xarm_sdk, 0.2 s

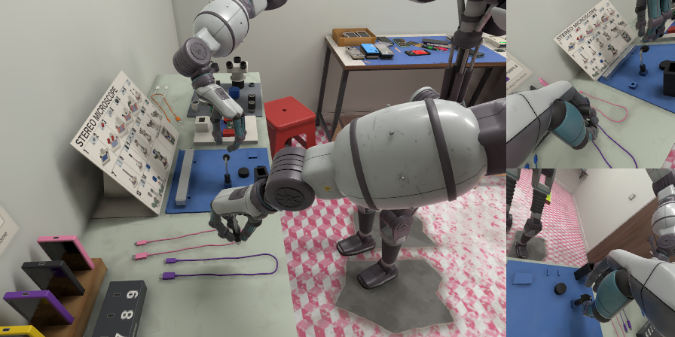R 722 -36 946, 15 14 -98, -60 80 2, 30, tips 21 33 153, 33 84 155, 9 84 155. L 778 271 912, 0 0 -100, -78 63 0, 5, tips 22 -44 152, 34 -68 154, 8 -71 153. Base. Camera 882 694 1478, -24 -72 -65, -95 32 -1
right.set_servo_cartesian([721.9, -36.3, 946.2, 178.8, 11.8, -143.3])
right.set_gripper_position(215)
right.move_thumb(21.4, 33.0, 153.1)
right.move_index(33.4, 83.5, 154.8)
right.move_middle(8.9, 83.6, 155.0)
left.set_servo_cartesian([778.0, 270.6, 912.4, -179.9, 0.0, -128.8])
left.set_gripper_position(33)
left.move_thumb(21.7, -44.3, 152.2)
left.move_index(34.3, -67.7, 154.0)
left.move_middle(8.4, -70.8, 153.3)
base.move(0.0, 0.0, 0.0)

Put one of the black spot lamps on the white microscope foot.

right.set_servo_cartesian([728.4, -17.8, 946.3, 179.2, 12.7, -133.8])
right.set_gripper_position(218)
right.move_thumb(21.6, 32.9, 153.1)
right.move_index(33.3, 82.9, 155.3)
right.move_middle(8.9, 83.7, 155.0)
left.set_servo_cartesian([777.9, 270.6, 913.0, -179.9, 0.0, -128.8])
left.set_gripper_position(0)
left.move_thumb(24.2, -67.2, 143.2)
left.move_index(31.1, -56.0, 149.0)
left.move_middle(7.9, -56.8, 146.2)
base.move(-0.1, 0.0, 0.0)
